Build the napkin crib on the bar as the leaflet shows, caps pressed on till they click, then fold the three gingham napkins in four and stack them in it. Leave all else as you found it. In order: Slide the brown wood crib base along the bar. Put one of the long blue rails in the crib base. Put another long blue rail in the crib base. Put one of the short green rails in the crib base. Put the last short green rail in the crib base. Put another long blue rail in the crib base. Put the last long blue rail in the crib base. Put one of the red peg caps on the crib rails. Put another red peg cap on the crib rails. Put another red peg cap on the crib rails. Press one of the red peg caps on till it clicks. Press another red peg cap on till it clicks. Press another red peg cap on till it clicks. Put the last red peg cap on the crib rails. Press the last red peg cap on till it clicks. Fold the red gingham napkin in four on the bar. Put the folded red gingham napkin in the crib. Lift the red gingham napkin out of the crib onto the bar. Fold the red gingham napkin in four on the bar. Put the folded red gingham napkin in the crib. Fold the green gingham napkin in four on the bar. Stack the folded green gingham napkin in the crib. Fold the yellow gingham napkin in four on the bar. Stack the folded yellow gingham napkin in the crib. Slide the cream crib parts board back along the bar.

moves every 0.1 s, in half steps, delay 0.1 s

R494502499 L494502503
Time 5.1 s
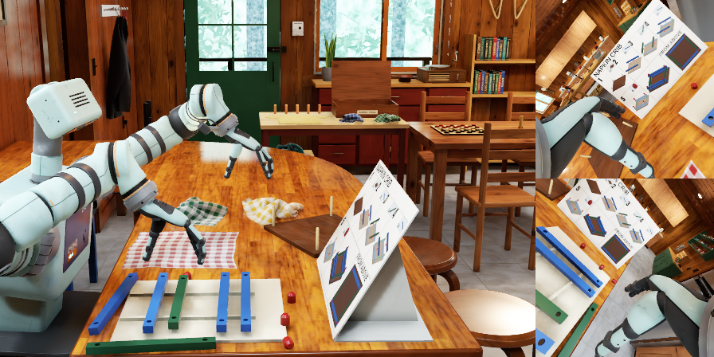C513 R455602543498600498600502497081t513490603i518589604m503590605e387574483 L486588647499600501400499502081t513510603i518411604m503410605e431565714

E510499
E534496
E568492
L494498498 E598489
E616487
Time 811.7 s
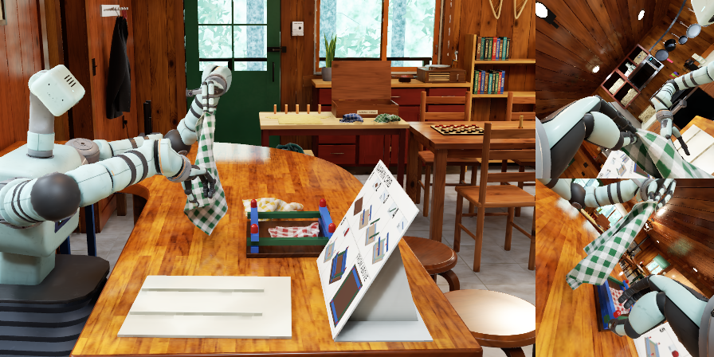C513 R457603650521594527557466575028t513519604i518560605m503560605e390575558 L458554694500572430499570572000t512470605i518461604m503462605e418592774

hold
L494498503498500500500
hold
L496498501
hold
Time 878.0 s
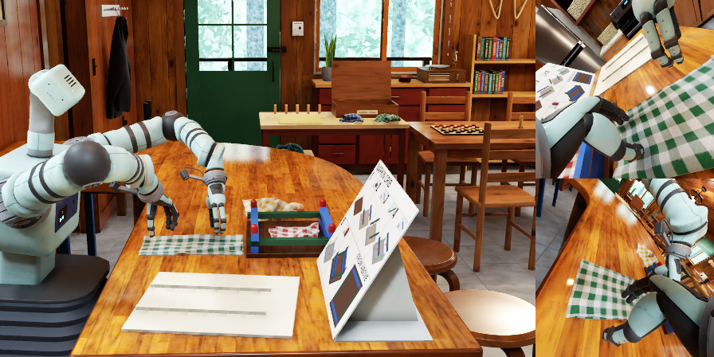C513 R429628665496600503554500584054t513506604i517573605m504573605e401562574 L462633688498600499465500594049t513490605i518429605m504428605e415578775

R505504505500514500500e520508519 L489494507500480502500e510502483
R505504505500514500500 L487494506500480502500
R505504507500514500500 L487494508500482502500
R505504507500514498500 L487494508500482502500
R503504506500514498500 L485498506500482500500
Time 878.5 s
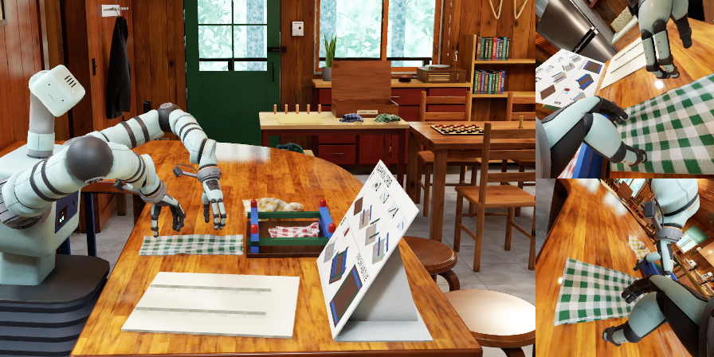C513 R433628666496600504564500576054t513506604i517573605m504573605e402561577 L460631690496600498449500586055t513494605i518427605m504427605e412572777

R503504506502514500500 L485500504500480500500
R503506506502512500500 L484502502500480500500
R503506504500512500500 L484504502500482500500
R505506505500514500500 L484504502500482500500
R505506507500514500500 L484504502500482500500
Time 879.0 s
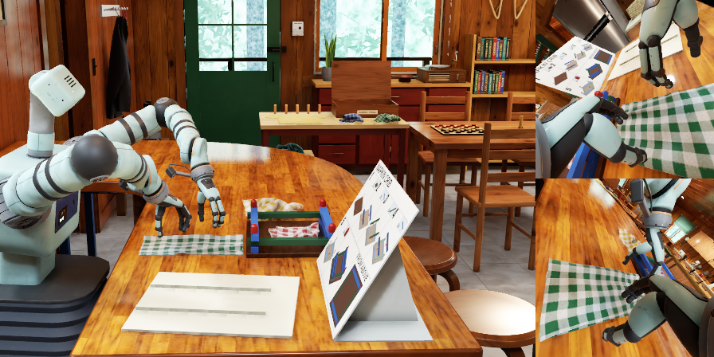C513 R436629667497600505574499568054t513506604i517573605m504573605e404560579 L457630692496600496435500576055t513494605i518427605m504427605e409568778

R503504506500514500500 L484504502500480500500
R505504507502514500500 L484504502498480500500
R505506507502514500500 L484504502498482500500
R503506504500514498500 L484504502500482500500
R503504504500514498500 L484504502500480500500e519504476
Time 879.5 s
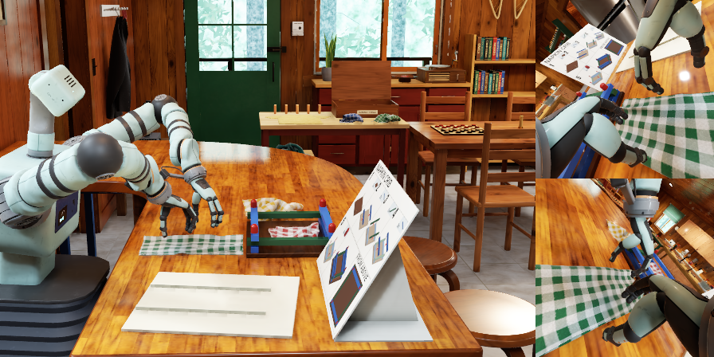C513 R439630668498600507582498557054t513506604i517573605m504573605e406560582 L455631693497600493422502563055t513494605i518427605m504427605e408566778

R503504504500514500500 L484504502500480500500
R505504507502512500500 L484504502500482500500
R505506507502514500500 L484504502498482500500
R505506507500514500500 L484504502498482500500
R505506507500514500500 L483504504500482500500
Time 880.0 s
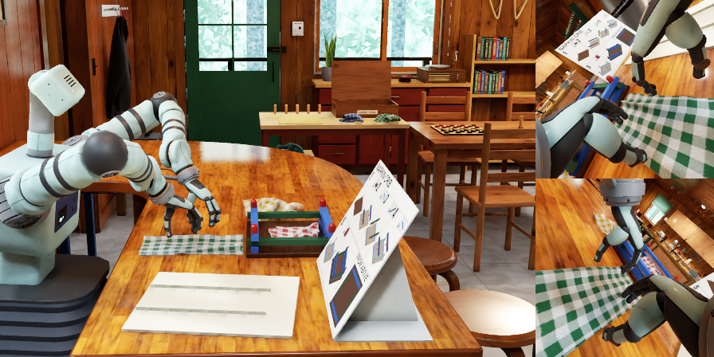C513 R442631669499600508589497546054t513506604i517573605m504573605e408560586 L452631694499600492412503547055t513494605i518427605m504427605e407564777

R505510509500514500500 L484504502500480500500
R505514509500514500500 L484506500500480500500
R505516511500514498500 L482512500500482500500
R503518510500512498500 L482518500500482500500
R503518510500512500500 L484520500500484500500
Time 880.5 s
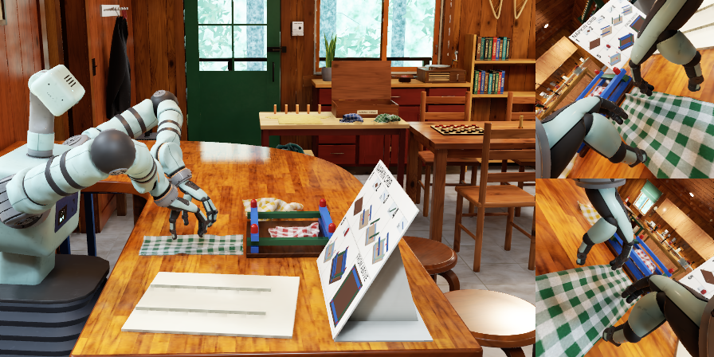C513 R445633671501600509594496534054t513506604i517573605m504573605e411560591 L449633695500600491405503531055t513494605i518427605m504427605e408562775

R501516508500510500500 L486516498500486500500
R499510506500508500500 L488512498500490500500
R498506504 L488508497500494500500
R496504503500502500500 L490506497502496500500
hold
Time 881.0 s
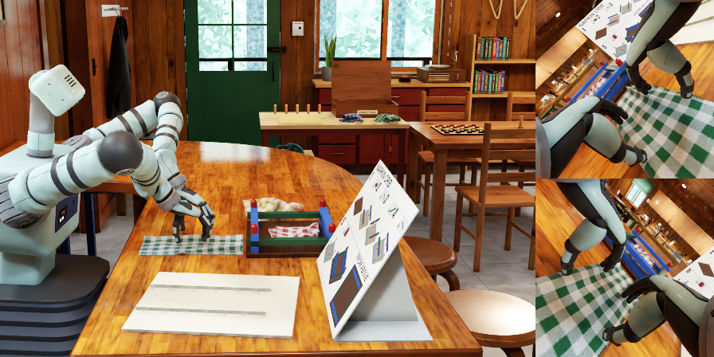C513 R447636673502600509596496526054t513506604i517573605m504573605e413561595 L447636695502600491402504520055t513494605i518427605m504427605e410563772

hold
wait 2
R492502501
L493502495
hold
hold
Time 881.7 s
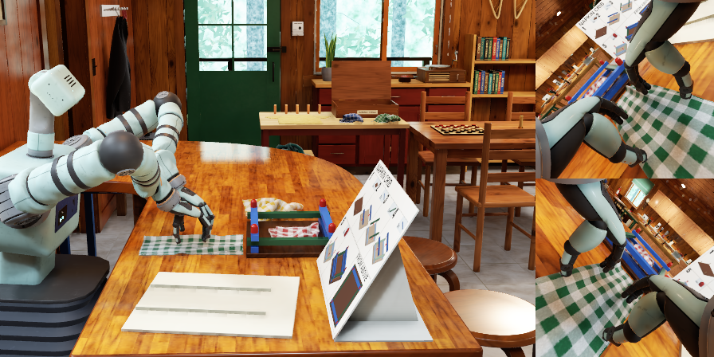C513 R447637673502600509597496526054t513506604i517573605m504573605e413561595 L447637695502600491402503519055t513494605i518427605m504427605e411563771

hold
R494504501 L494506499
R494510503 L494510499
R492514503 L494514499
R494516501 L494518499500500500500
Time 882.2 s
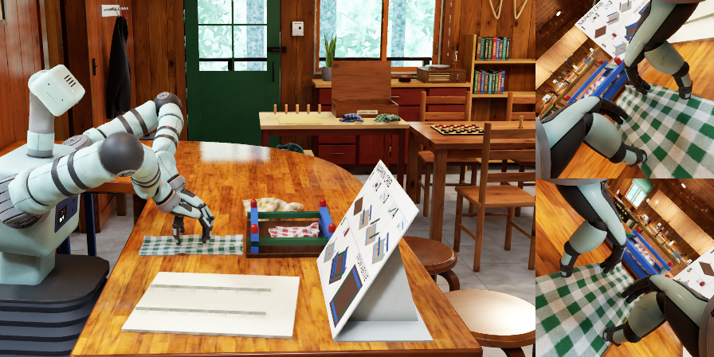C513 R447638673502600509597496526054t513506604i517573605m504573605e414562596 L447638695502600491402503519055t513494605i518427605m504427605e411563771

R494518501 L494518497
R494518501 L492518497
R494514501 L494514499
R494510501 L494510499
hold
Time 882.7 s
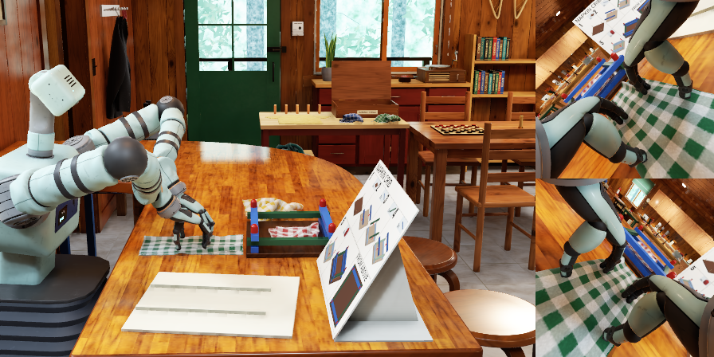C513 R447641673502600509597496526054t513506604i517573605m504573605e415565596 L447642695502600491402504519055t513494605i518427605m504427605e413566771

R492504501
L492502497
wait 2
R494508503 L494508497
R494512503 L494514497
R494510501 L494514497
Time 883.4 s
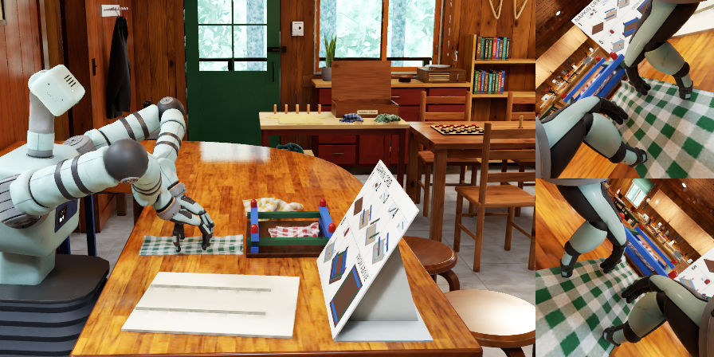C513 R447643674502600509597496526054t513506604i517573605m504573605e416566596 L447643695502600491402504519055t513495605i518427605m504427605e413567771

R494510501
hold
L496510498
Rt500498500 L496508498
hold
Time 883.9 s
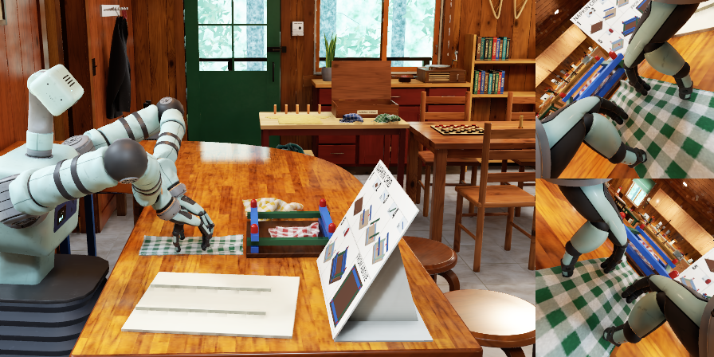C513 R447643674501600508597497526054t512506604i517573605m504573605e416566597 L447643695501600491402503519055t512494605i518427605m504427605e413567771

L494506499
Rt501499501 Lt501500500
Rm500501500
hold
Rt500502500i500496500m500497500 Lt500498500i500503500m500503500
R494508501t500504500i500494500m500495500 L494508497t500495500i500505500m500505500
Li500505500
Rt500504500i500495500m500495500 Lt500495500i500505500m500505500
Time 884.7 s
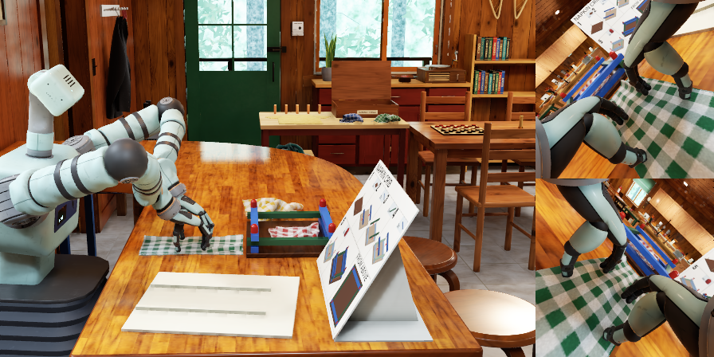C513 R447643674501600508597497526051t512507605i517570605m504571605e416566597 L447643695501600491402503519052t513494604i518429605m504429605e413567771

Rt500505500i500495500m500495500 Lt500495500i500505500m500505500
Ri500495500m500495500 Li500505500m500505500
Ri500496500m500495500 Lt500495500i500505500m500505500
Rt500505500i500496500m500495500 Lt500495500i500505500m500504500
Ri500496500m500495500 Lt500494500i500505500m500505500
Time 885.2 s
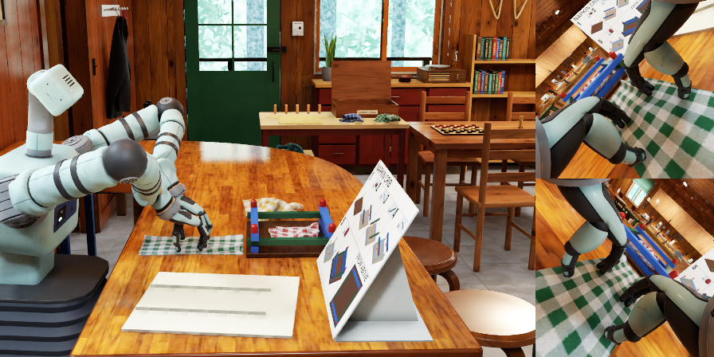C513 R447643674501600508597497526042t512508604i517562605m504563605e416566597 L447643695501600491402503519043t512492604i518437605m504437605e413567771

Rt500505500i500496500m500495500 Li500505500m500504500
Rt500506500i500496500m500495500 Lt500494500i500505500m500504500
Ri500496500m500495500 Lt500494500i500505500m500504500
Rt500506500i500496500m500495500 Lt500494500i500505500m500504500
Rt501506500i500496500m500495500 Lt500494500i500505500m500504500
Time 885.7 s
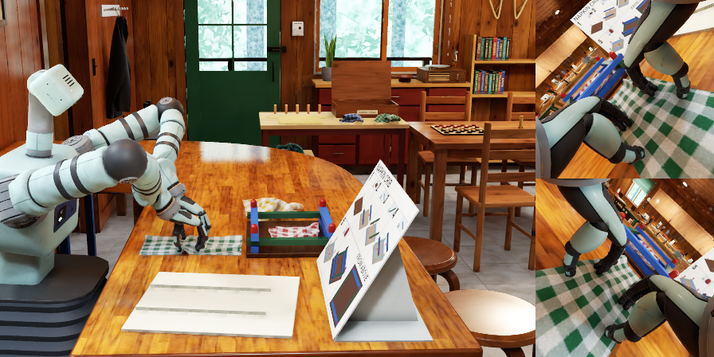C513 R447643674501600509597497526034t512510604i517556605m504556605e416566597 L447643695501600491402503519033t512490604i517444605m504443605e413567771

Rt501507500i500496500m500495500 Lt500494500i500505500m500505500
Ri500496500m500495500 Lt500494500i500505500
Rt500507500i500496500m500494500 Lt500494500i500505500m500505500
Rt500507500i500496500m499494500 Lt500493500i500506500m500505500
Rt500507500i500496500m499494500 Lt500493500i500506500m500505500
